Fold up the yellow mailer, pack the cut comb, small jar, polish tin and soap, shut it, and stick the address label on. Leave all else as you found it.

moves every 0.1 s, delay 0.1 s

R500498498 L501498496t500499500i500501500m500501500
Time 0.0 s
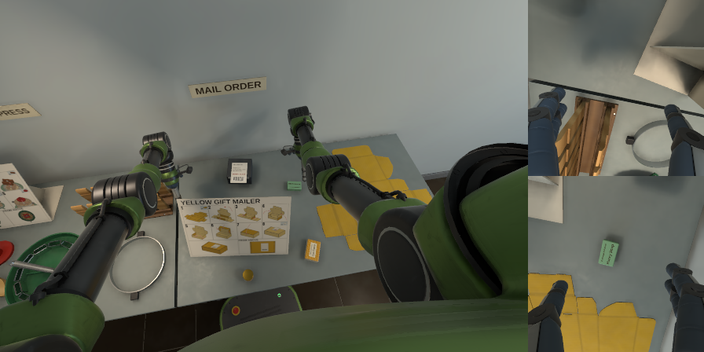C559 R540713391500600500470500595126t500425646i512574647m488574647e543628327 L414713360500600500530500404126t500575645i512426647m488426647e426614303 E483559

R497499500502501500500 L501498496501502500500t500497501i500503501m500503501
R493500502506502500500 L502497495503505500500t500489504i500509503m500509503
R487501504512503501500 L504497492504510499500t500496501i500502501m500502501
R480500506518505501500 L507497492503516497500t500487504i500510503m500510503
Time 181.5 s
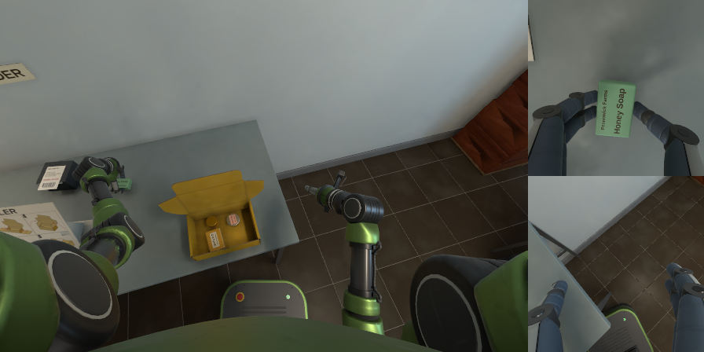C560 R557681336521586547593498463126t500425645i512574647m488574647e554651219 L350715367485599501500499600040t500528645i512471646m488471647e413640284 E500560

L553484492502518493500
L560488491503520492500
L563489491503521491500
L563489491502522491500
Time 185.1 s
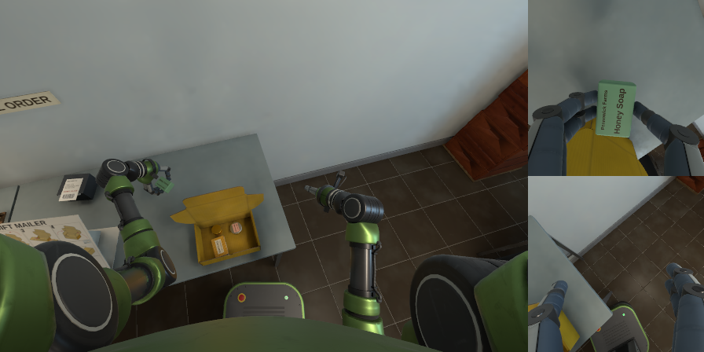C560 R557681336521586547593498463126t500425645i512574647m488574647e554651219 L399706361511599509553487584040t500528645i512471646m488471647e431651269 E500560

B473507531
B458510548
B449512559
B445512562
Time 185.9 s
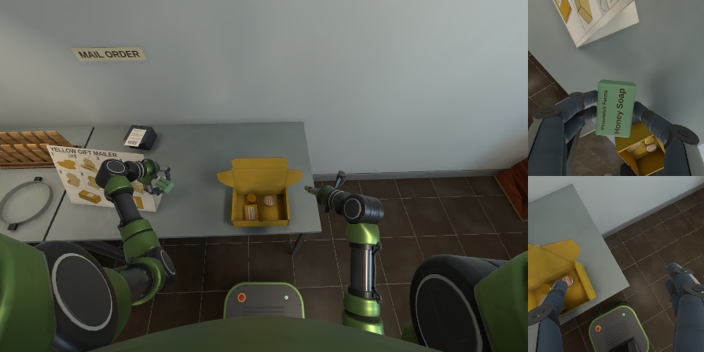C560 R558680338521586547593498463126t500425645i512574647m488574647e556652223 L400706363511599510553485584040t500528645i512471646m488471647e433651271 E500560

hold
Li500512498m500512497
hold
hold
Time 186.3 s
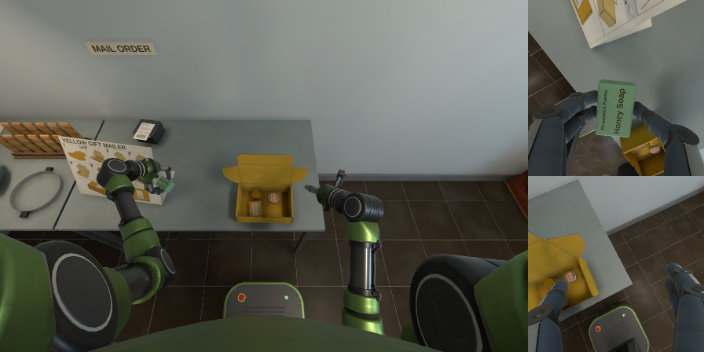C560 R557681336520586547593498463126t500425645i512574647m488574647e553652219 L399706361511599509553487584040t500528645i512471646m488471647e430651268 E500560

hold
hold
hold
hold
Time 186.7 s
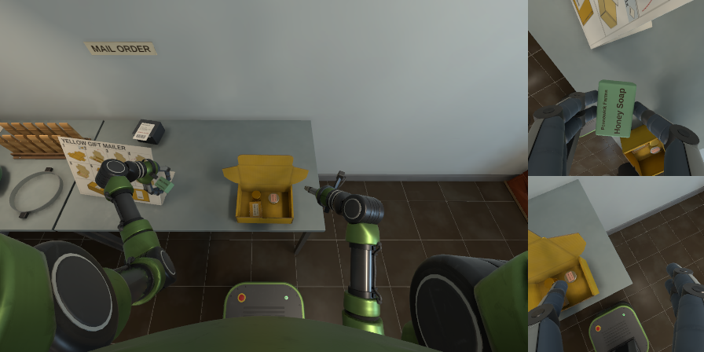C560 R557681336521586547593498463126t500425645i512574647m488574647e555651220 L399706361511599509553486584040t500528645i512471647m488471646e432651270 E500560

hold
hold
hold
hold
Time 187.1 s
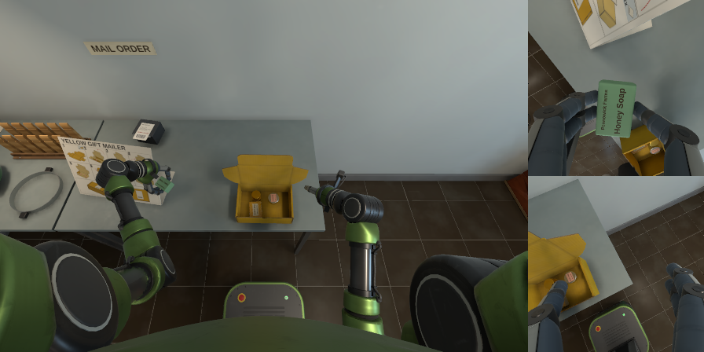C560 R557681336520586547593498463126t500425645i512574647m488574647e554651219 L399706360511599509553487584040t500528645i512471647m488471646e431651268 E500560

L509500497500502500500
L520502496501505501500
R501500500 L538506495501509502500
L551508494502513503500
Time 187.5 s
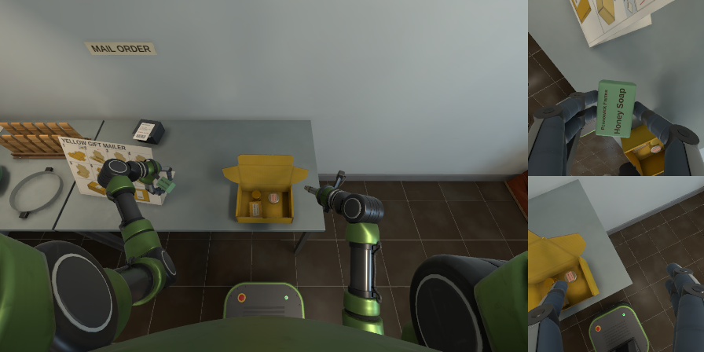C560 R557681336521586547593498463126t500425645i512574647m488574647e554651219 L403707360511599509556487582040t500528645i512471647m488471646e434652267 E500560

L562509493502515504500
L567510492503517504500
L570510490503517504500
L570511490502517503500
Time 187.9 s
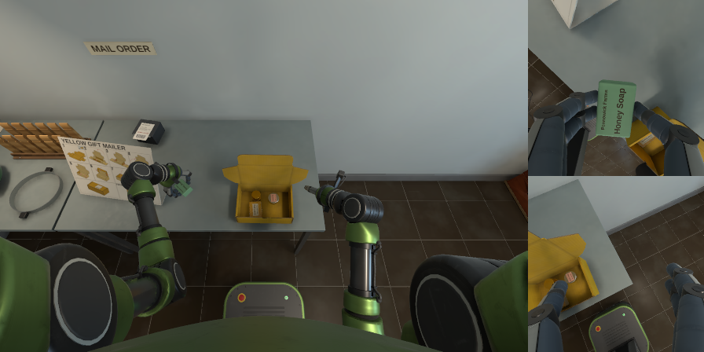C560 R557681336521586547593498463126t500425645i512574647m488574647e554651219 L421710358508599510569488572040t500528645i512471647m488471646e439654261 E500560

L569511491502517503500
L569511491502518503500
L569511491503518504500
L569511491503517503500
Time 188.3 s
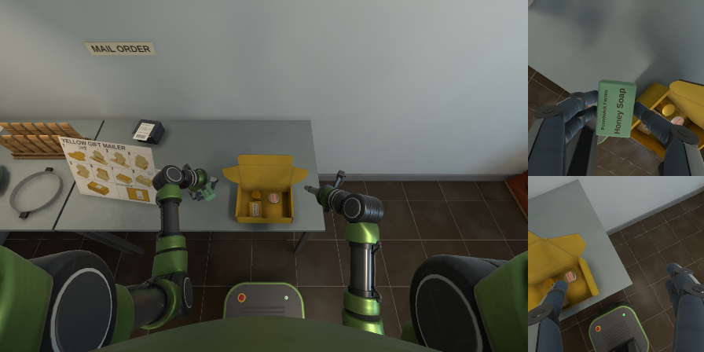C560 R557681336521586547593498463126t500425645i512574647m488574647e554651220 L445714356505599511583490555040t500528645i512471647m488471646e444655255 E500560

L569511491503517503500
L569510491502517503500
L569511491502517503500
L569511491502517503500
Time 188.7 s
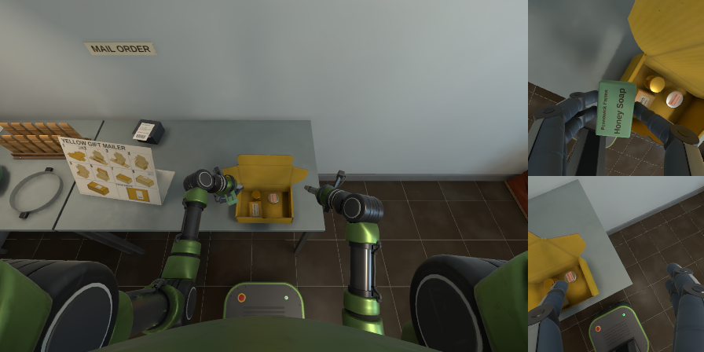C560 R557681336521586547593498463126t500425645i512574647m488574647e554651220 L472719352502599513594493534040t500528645i512471647m488471646e447655254 E500560

L568511491503518503500
L568510491503518503500
L565510491502517503500
L560509492502515503500
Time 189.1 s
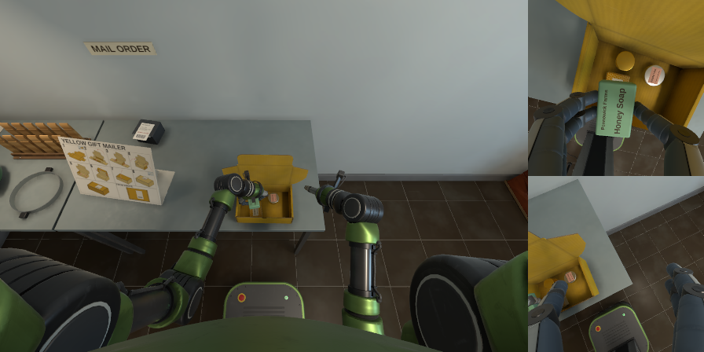C560 R557681336521586547593498463126t500425645i512574647m488574647e554651219 L496723349501599516599497513040t500528645i512471647m488471646e451654259 E500560

L547507494502511502500
L533504495501508501500
L518501497
L507500498
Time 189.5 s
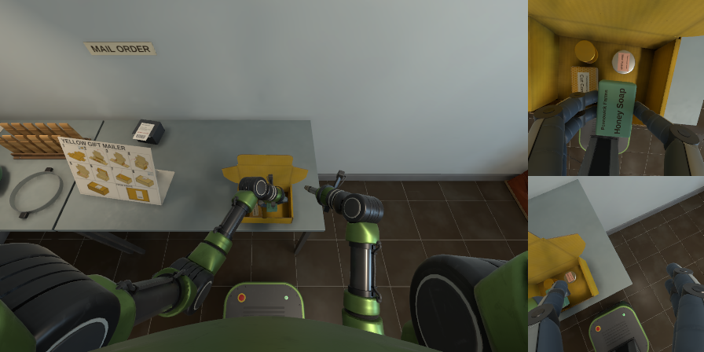C560 R557681336520586547593498463126t500425645i512574647m488574647e553651219 L511726348500598517600500501040t500528645i512471647m488471646e454653262 E500560

hold
hold
hold
hold
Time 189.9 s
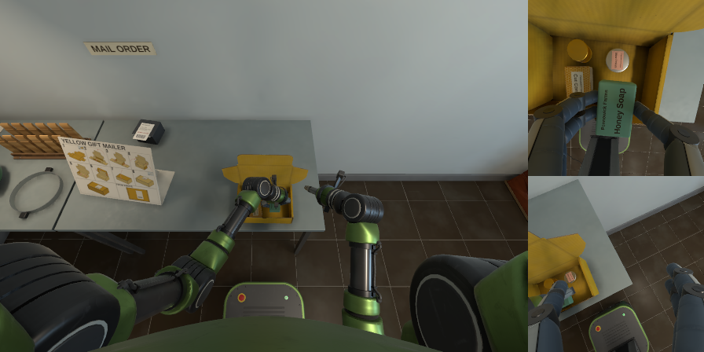C560 R557681336520586547593498463126t500425645i512574647m488574647e554651219 L513726347500599517600500499040t500528645i512471647m488471646e455653263 E500560

hold
L499499499
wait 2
L499512499500501500500
L499526499
L499541499500501500500
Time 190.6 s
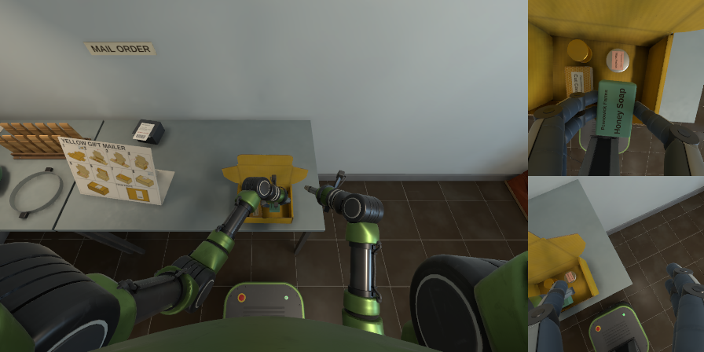C560 R557681336520586547593498463126t500425645i512574647m488574647e554651219 L513728348500599517600500499040t500528645i512471647m488471646e456653264 E500560

L499549500t500489498i500512497
L499550499
L499544499
L499533499
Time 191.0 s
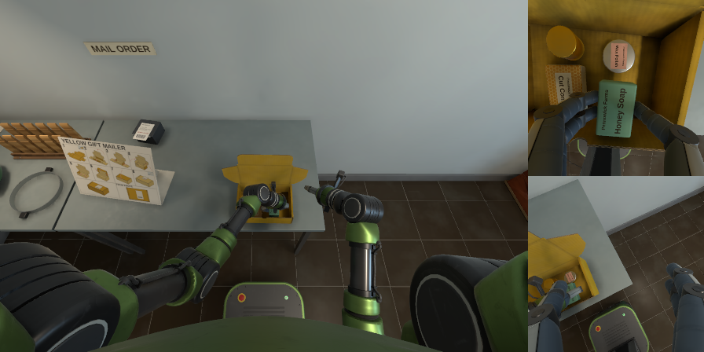C560 R557681336520586547593498463126t500425645i512574647m488574647e554651219 L513745348500599517600500498040t500529645i512472647m488472646e459651271 E500560

L499523499t500490498i500508498m500508498
L499512499t500497499i500503499m500503499
Lt500501500i500499500m500499500
Lt500502500i500498500m500498500
